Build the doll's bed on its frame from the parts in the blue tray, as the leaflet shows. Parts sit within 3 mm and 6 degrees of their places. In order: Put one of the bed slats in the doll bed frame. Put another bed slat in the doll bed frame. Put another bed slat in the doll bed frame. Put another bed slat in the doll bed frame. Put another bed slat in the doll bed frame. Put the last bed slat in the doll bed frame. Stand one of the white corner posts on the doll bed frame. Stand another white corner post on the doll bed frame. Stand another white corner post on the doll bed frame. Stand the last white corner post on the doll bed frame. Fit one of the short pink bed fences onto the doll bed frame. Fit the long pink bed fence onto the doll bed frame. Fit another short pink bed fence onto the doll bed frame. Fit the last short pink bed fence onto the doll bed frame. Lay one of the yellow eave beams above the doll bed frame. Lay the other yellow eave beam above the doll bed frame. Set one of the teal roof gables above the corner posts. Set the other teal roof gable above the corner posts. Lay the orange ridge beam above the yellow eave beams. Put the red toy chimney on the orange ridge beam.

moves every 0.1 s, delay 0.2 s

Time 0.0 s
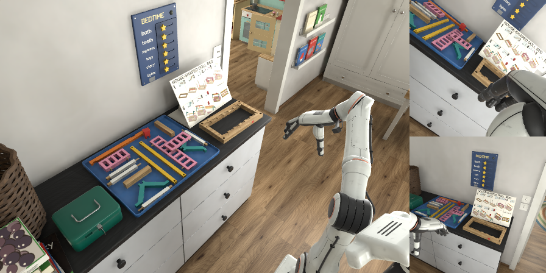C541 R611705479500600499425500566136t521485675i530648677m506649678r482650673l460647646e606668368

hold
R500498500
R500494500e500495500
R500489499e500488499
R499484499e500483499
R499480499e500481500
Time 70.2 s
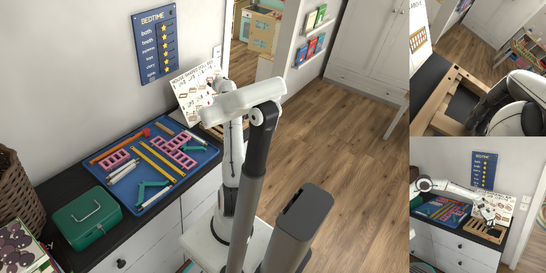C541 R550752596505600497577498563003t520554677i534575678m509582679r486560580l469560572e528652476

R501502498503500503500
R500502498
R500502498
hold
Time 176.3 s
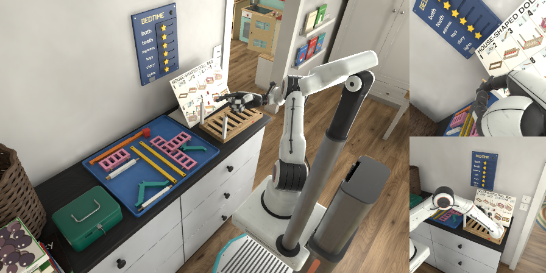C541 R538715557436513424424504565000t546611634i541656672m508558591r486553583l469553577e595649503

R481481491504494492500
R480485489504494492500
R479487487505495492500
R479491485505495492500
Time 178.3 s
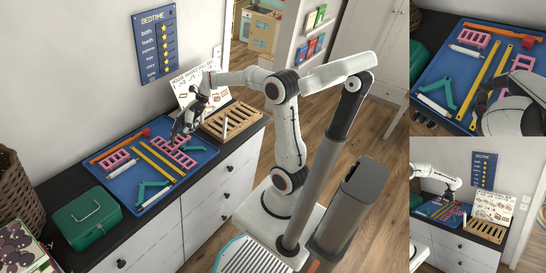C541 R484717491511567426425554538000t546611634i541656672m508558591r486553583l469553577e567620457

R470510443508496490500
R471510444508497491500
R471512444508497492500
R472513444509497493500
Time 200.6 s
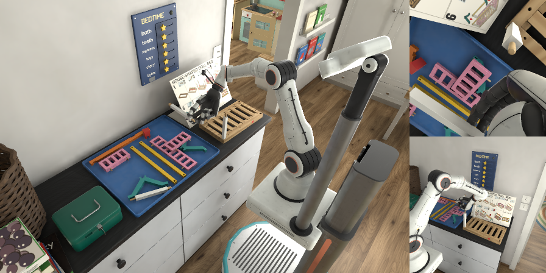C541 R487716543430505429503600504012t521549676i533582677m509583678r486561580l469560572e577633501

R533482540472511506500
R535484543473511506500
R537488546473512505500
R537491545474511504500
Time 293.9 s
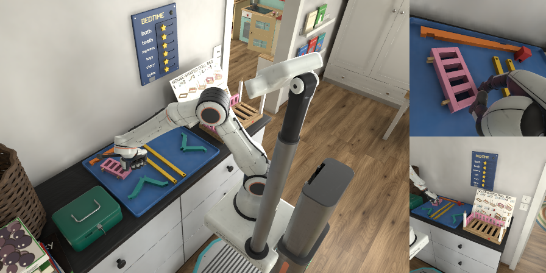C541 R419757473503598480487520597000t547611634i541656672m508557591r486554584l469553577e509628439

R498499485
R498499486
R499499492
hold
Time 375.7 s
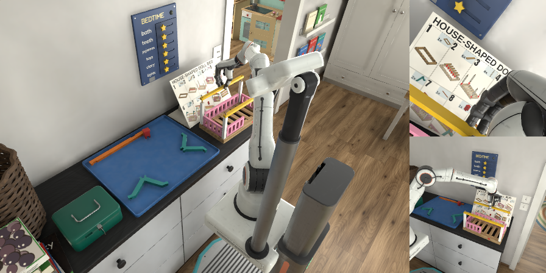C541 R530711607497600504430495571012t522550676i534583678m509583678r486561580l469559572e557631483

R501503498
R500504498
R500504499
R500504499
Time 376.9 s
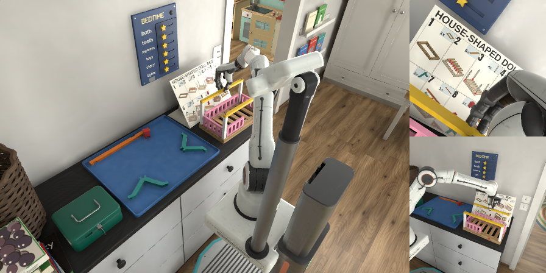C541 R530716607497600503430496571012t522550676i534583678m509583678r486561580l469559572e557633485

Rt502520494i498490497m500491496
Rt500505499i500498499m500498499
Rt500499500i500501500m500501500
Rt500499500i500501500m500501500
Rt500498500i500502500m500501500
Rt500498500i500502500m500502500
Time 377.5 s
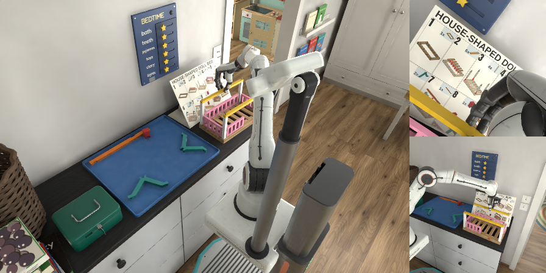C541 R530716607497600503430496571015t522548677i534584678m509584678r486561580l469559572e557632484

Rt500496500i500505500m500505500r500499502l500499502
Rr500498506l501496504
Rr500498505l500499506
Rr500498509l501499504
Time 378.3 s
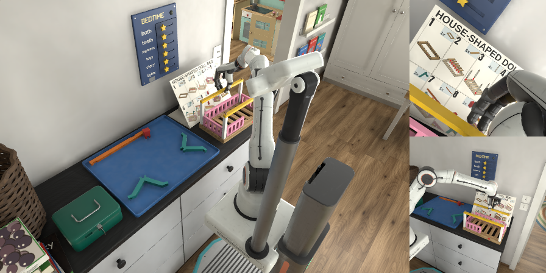C541 R530717607497600503430496571026t521543677i534590678m509590678r486557590l469557579e557633484

hold
Rl501499502
hold
R500495499
R500485498l500499501
R497476495499501501500
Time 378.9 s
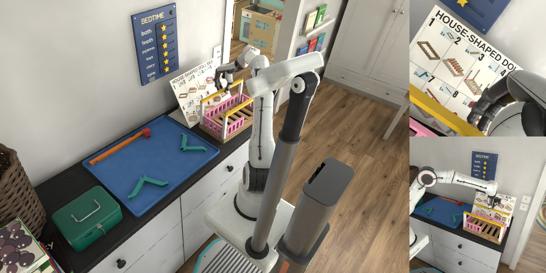C541 R530716607497600503430496571026t521543677i534590678m509590678r486557594l470556584e557633484

R487478488494506506500
R477486482488511511500
R469496479484514514500
R464499479482515514500t500498500i500502500m500502500
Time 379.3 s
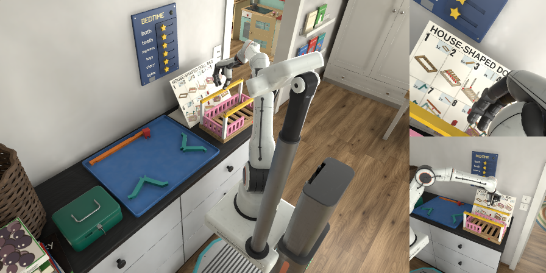C541 R526708603490599497435496576026t521543677i534590678m509590678r486557594l469555584e557631482

R458498475479516512500
R455496470478516509500
R455496465479516505500
R457499461480516502500
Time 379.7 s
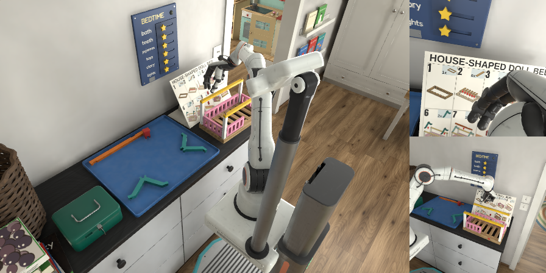C541 R508707593469591474454510588029t521541677i534592678m509591678r486557594l469555585e554630481

R461503460482515499500
R467507462484513496500
R470511463484513493500
R473515464485514491500
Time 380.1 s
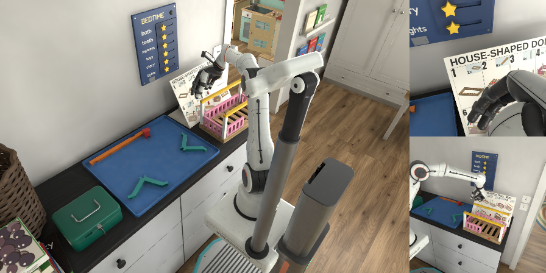C541 R490708575459581458475535590030t521541677i534592678m509592678r486557594l469555585e549626474

R477519466486515490500
R481521470487515488500
R485523476489515487500
R487527480490515486500
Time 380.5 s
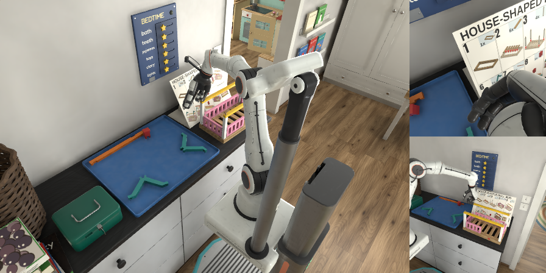C541 R479715560459576450502555583030t521541677i534592678m509592678r486557594l469555585e543624469

R490528485491515486500
R493529490492515486500
R495529494492516485500
R497529496493516485500
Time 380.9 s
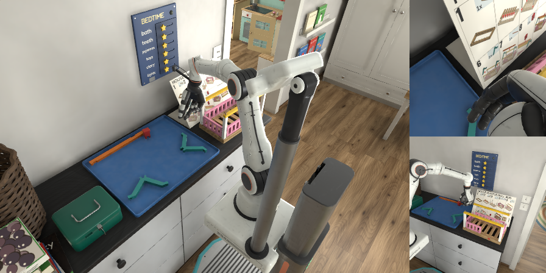C541 R474727552462577449533563570030t521541677i534592678m509592678r486557594l469555585e537626470

R498528498495516485500
R499526499497516484500
R500524498498517483500
R500522495500519483500
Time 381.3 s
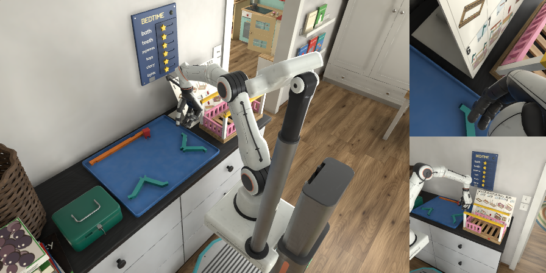C541 R473739551467581451563558552030t521541677i534592678m509592678r486557594l469555585e529633477

R501517491502520482500
R501510487505520482500
R501502483509519482500
R501495478513518483500
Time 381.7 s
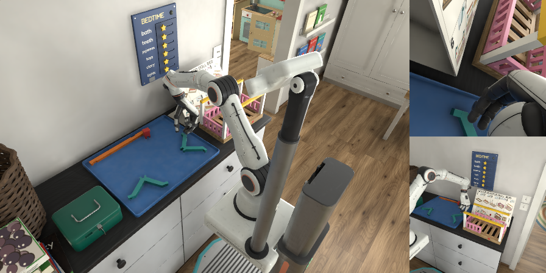C541 R474748549476589461588537530030t521541677i534592678m509592678r486557594l469555585e520640481

R503490475516516485500
R504493475516514486500
R504502480513511489500
R504512486510508492500
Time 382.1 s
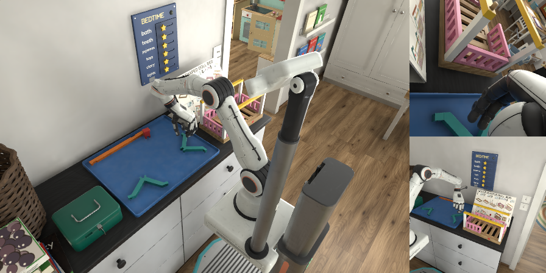C541 R475746541491599487599510510030t521541677i534592678m509592678r486557594l469555585e515638475

R504516492505504495500
R503515496501502498500
R502508499
hold
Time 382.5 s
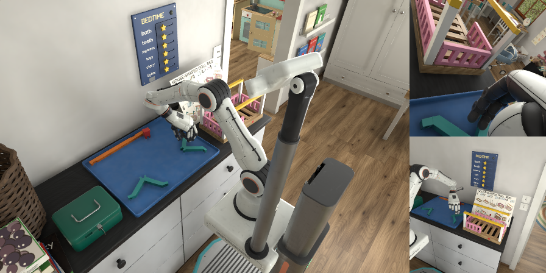C541 R477752537501600500600499500030t521541677i534592678m509592678r486557594l469555585e511638471

hold
hold
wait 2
R501500500
R501500501
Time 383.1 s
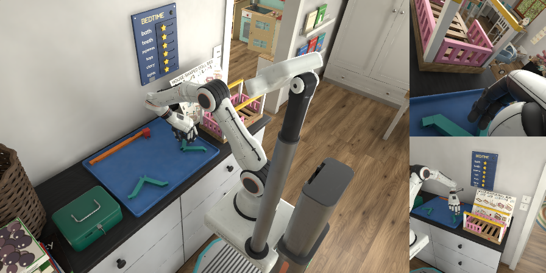C541 R477753537501600500600499500030t521541677i534592678m509592678r486557594l469555585e510639471

hold
hold
R501506499
R500514499
R500517499500501501500
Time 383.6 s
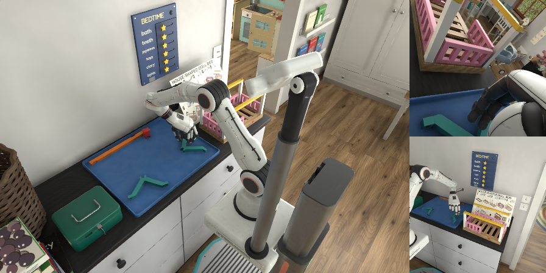C541 R477753537501600500600499500030t521541677i534592678m509592678r486557594l469555585e510639472

R501514499
R502506499
hold
hold
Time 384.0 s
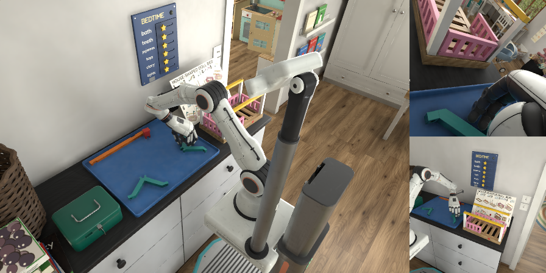C541 R477759537500600500600500499030t521541677i534592678m509592678r486557594l469555585e509642473

hold
Rt500504500i500496500m500497500
Rt500506500i500494500m500495500
Rt500506500i500494500m500495500
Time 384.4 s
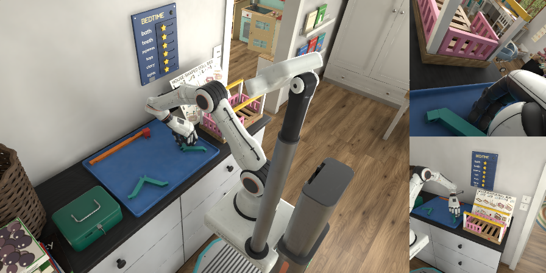C541 R477760537500600500600500499029t521541677i534592678m509592678r486557594l469555585e509642473

Rt500506500i500494500m500495500
Rt500501500i499498500m500499500
Rt501512496i498494497m500495497r500500498l501500499
Rt502524492i498489496m499490495r500500496l501501496
Rt503532487i498484494m499486493r500500496
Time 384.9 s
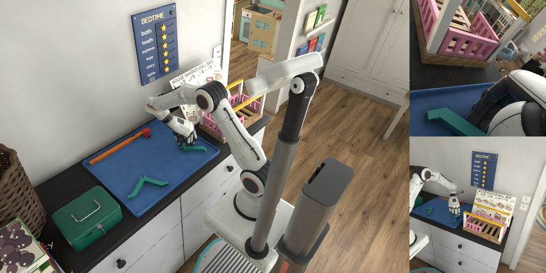C541 R477760537500600500600500499019t521546678i534586679m509587678r486557594l469555584e509642473

Rt503530489m499486494r500500496l501501496
Rt503530489r500500496l501501497
Rr500501496l501501497
Rr500501496l500501497
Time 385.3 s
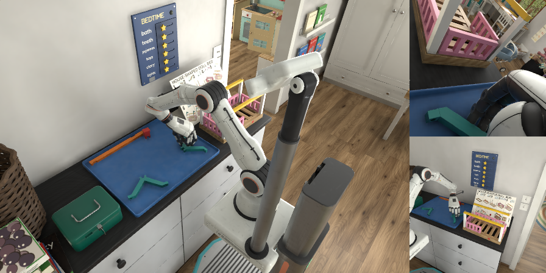C541 R477760537500600500600500499016t521548676i534585678m509586677r486557589l470557580e509642473

hold
R501498500r500501496l500501497
R501492500
R501484500r499501497l500501497
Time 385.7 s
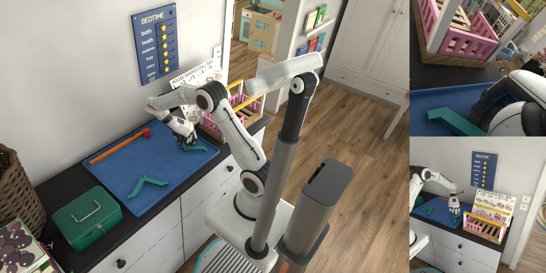C541 R477760537500600500600500499016t521548676i534585678m509586677r486558584l470558576e509642473

R501479500
R501479499r499502498
R500483499
R500487500
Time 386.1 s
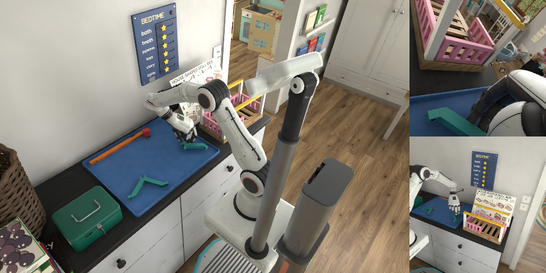C541 R477753537500600500600500499016t521548676i534585678m509586677r486559581l469559573e510639472

R501492500
hold
hold
hold
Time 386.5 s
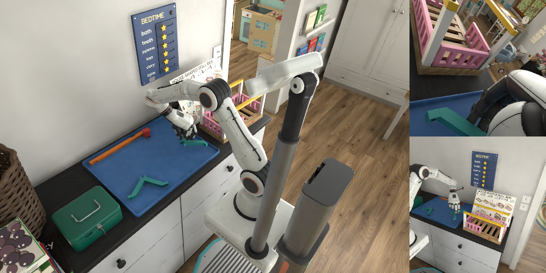C541 R477749537500600500600500499016t521548676i534585678m509586677r485560580l469559572e512638471

R507488499500498498500
R515476498499495496500
R527467496498492493500
R537465495498488490500
R540463495498486489500
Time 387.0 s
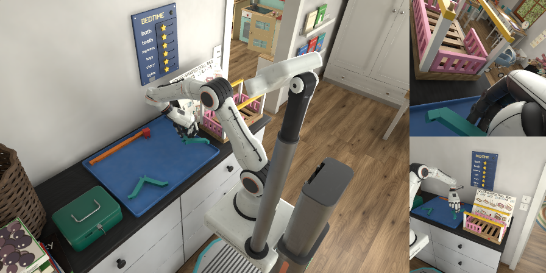C541 R480744537503600499600497502016t521548676i534585678m509586677r485560580l469559572e514635469

R539463495499486488500
R535467498499487488500
R531470500499487489500
R529473503499487489500
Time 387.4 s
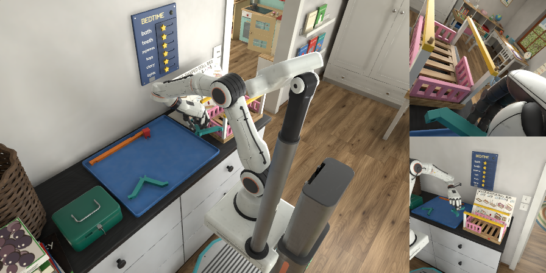C541 R497728535517599499596484522016t521548676i534585678m509586677r485560580l469559572e524626460

R529474506500486489500
R529475509499485489500
R528476510499484489500
R526478512498483489500
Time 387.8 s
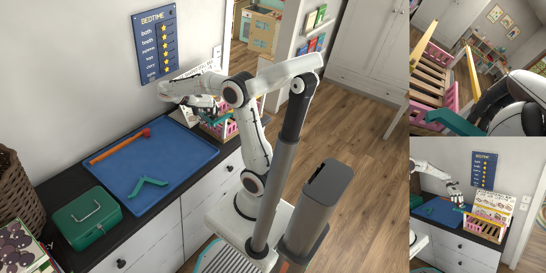C541 R510716537531595503586471542016t521548676i534585678m509586677r485560580l469559572e532620453

R524479514497483488500
R524480519496481486500
R525481523494479485500
R526483525492478484500
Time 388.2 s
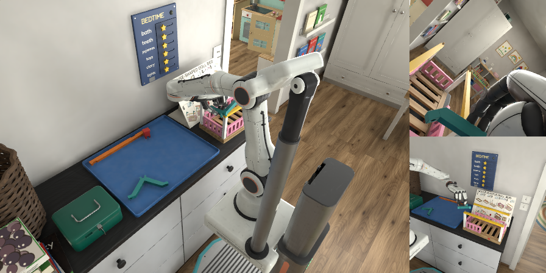C541 R522706543544589508568461563016t521548676i534585678m509586677r485560580l469559572e540617446

R524486526491478483500
R522489528490478482500
R521492529489479482500t505530489i496484494r500501499
R521494529488480481500
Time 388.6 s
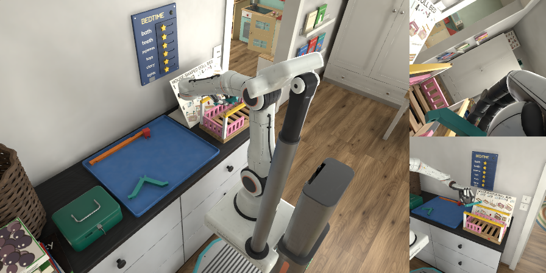C541 R534698554560578514534459585016t521548676i534585678m509586678r485560580l469559572e547615442

R521496529487481481500
R521497530487482480500
R523498532487483479500
R524498532487484480500
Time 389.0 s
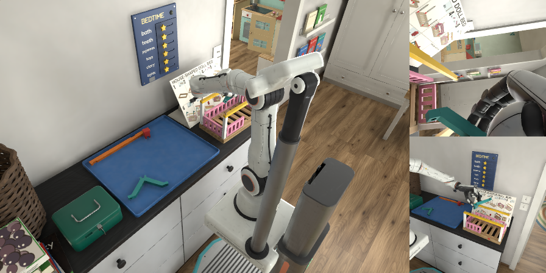C541 R543695567576563520497473596016t521548676i533585678m509586677r486561579l469559572e548615443

R525497532486484480500
R525496532487483479500
R525496532487483479500
R525496531487483479500
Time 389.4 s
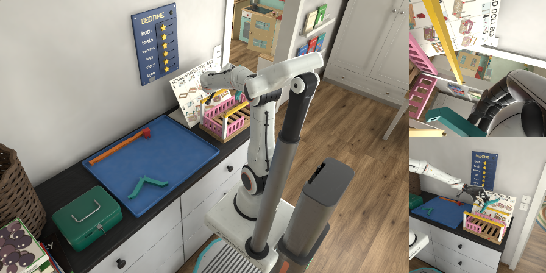C541 R554693582587541527470501595016t521548676i533585678m509586677r486561579l469559572e548616449

R526496531488482480500
R526496530488481480500
R525496528488481480500
R523496527489481480500
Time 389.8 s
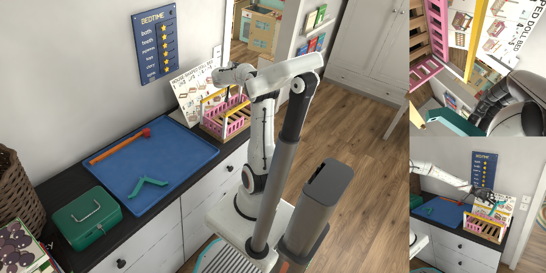C541 R565690597588520543453532582016t521548676i533585678m509586677r486561579l469559572e549618455

R522499525490482481500
R518510519492486485500
R514519514494491489500
R507523507497495494500
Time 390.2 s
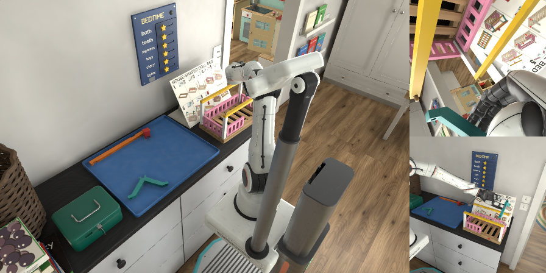C541 R574689610577504563448560560016t521548676i533585678m509586677r486561579l469559572e552619459

R502519501t503530489
R499510498
hold
hold
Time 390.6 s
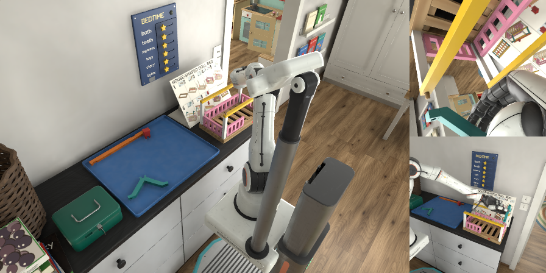C541 R578697615572499570450569552016t521548676i533585678m509586677r486561579l469559572e553621465

hold
R500499499
hold
hold
R499499498
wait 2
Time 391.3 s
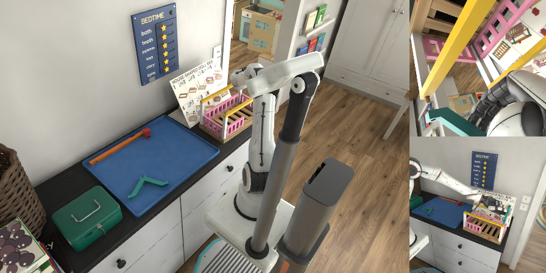C541 R578698615572499570450569552016t521548676i533585678m509586677r486561579l469559572e553621465

hold
R502503497499500501500
R503507496499499502500
R502505497
R501501498
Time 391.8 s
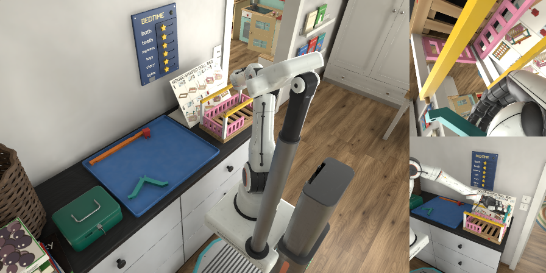C541 R578698614572500570449569552016t521548676i533585678m509586677r486561579l469559572e553621465

hold
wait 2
R500500499
R501502498
R501502498
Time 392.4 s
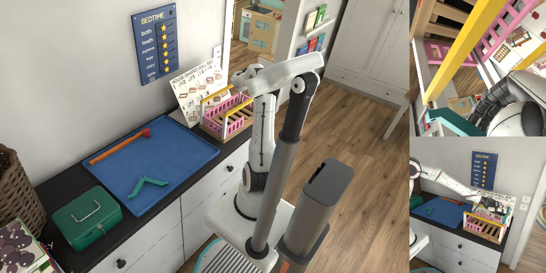C541 R578700614571501570448569551016t521548676i533585678m509586677r486561579l469559572e554621465

R500501499
hold
R500501499
hold
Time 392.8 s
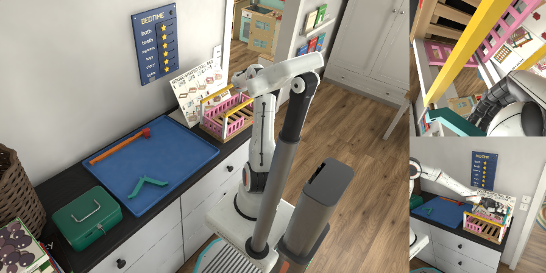C541 R578701614571501570448569551016t521548676i533585678m509586677r486561579l469559572e554621465

R500501498
hold
R500501499
R500501499
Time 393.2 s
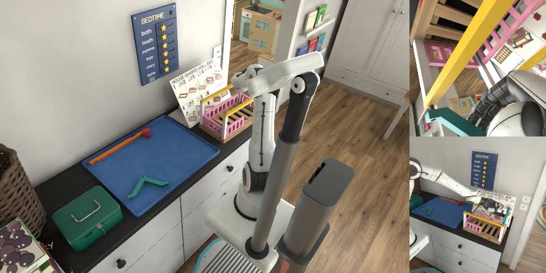C541 R578702614571501570448568551016t521548676i533585678m509586677r486561579l469559572e554622466

R500501499
R500501499
R500502499
hold
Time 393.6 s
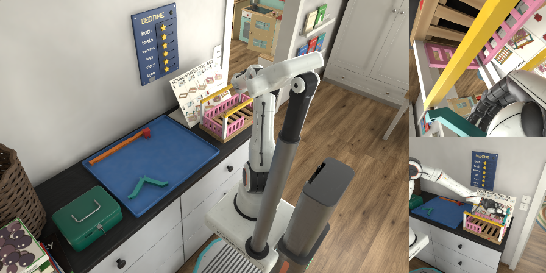C541 R578703614571501570448569551016t521548676i533585678m509586677r486561579l469559572e554622466

R500501498
R500501498
R500501499
hold
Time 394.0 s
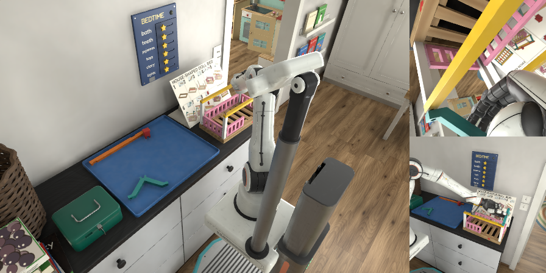C541 R578704614571501570448568551016t521548676i533585678m509586677r486561579l469559572e554622467

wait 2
Rt502515495i499492497m500493497
Rt501500500i500499500m500499500
Rt500499500i500501500m500501500
Rt500499500i500502500m500502500
Rt500499500i500502500m500502500
Rt500498500i500503500m500503500
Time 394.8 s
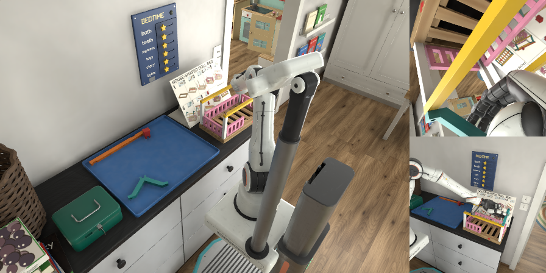C541 R578704614571501570448568551020t521546677i533587678m509587678r486561579l469559572e554622467

Rt500495500i500504500m500504500r500500504l501498504
Rr500498505l500498504
Rr500497510l501497505
Rl501498507
Rr500500505
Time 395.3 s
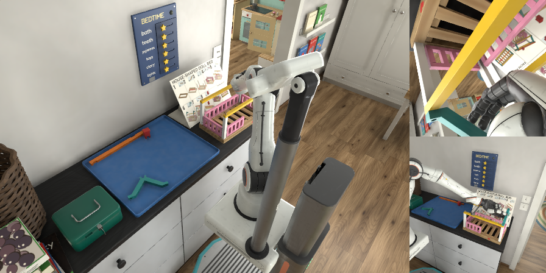C541 R578704614571501570448568551029t521541677i533591678m509592678r486560583l469557576e554622467

Rr500500503l500500505
Rr500500503
hold
Rr500499501l501500501
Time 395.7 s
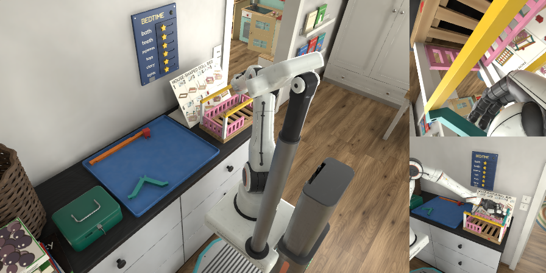C541 R578704614571501570448568551030t521541677i533592678m509592678r486558591l470555583e554622467

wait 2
R491495490
R481492481499500500500
R469492470497499500500
R462498463494498500500
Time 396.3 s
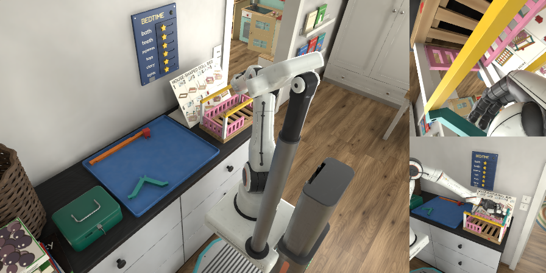C541 R577704612571501570448568551030t521541677i533592678m509592678r486557593l470555585e553622466

R458505459491497499500
R457511457489497499500t501501500
R455514456488496499500
R457514457487496500500
